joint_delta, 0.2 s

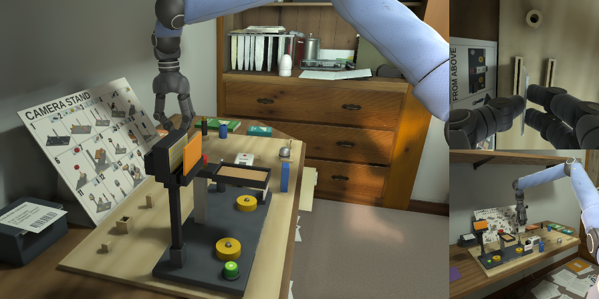R joints -4 129 -20 88 -69 41 -42, 512 -871 128, -3 4 -100, -66 75 5, 0, tips 0 -10 176, 15 10 177, -15 10 178. Torso joints 413. Base. Camera 913 -4 461, -51 -77 -39, -83 56 0

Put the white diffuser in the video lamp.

R524519518541483505531501t500514493i500489496m500488495 B500500500
